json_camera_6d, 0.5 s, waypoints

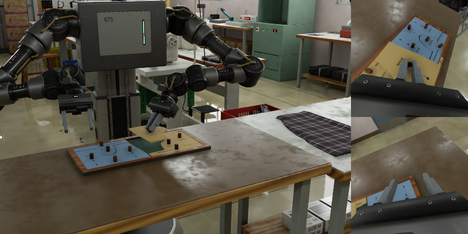R -317 34 1304, 22 84 -50, -96 10 -26, 70. L -94 41 1487, -49 81 -33, -75 -20 64, 12. Camera 563, -1 -95 -30
{"right": {"position": [-0.317, 0.034, 1.304], "rotation": [0.171, -0.537, -0.826, -0.960, 0.097, -0.262], "gripper": 0.070}, "left": {"position": [-0.094, 0.041, 1.487], "rotation": [-0.448, -0.556, -0.700, -0.747, -0.198, 0.635], "gripper": 0.012}}

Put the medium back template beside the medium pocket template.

{"right": {"position": [-0.317, 0.033, 1.304], "rotation": [0.171, -0.538, -0.826, -0.960, 0.097, -0.262], "gripper": 0.070}, "left": {"position": [-0.107, 0.074, 1.502], "rotation": [-0.448, -0.556, -0.700, -0.747, -0.197, 0.635], "gripper": 0.000}}
